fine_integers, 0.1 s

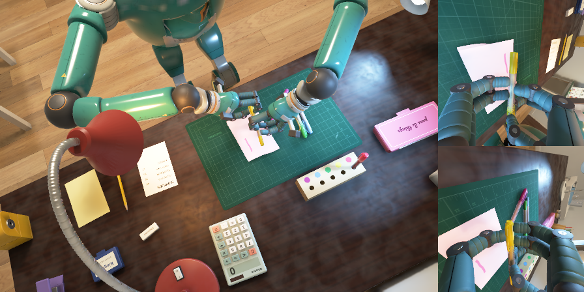R 512 53 807, 15 74 -66, 13 65 75, 6, tips 0 -13 128, 12 10 129, -12 10 130. L 573 29 806, -14 -65 -75, -16 -73 67, 4, tips 0 12 128, 12 -9 130, -12 -9 130. Base. Camera 889 -132 1619, -37 5 -93, 41 90 -11
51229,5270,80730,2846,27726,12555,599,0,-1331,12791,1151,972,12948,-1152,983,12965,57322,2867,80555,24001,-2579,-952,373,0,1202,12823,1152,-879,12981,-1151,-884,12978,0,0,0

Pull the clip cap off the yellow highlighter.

51209,5264,80722,2846,27730,12558,0,0,269,11792,1152,-428,12148,-1152,-417,12165,58042,2761,80555,24004,-2584,-952,0,0,-276,11803,1151,491,12152,-1151,578,11990,-2,6,-1
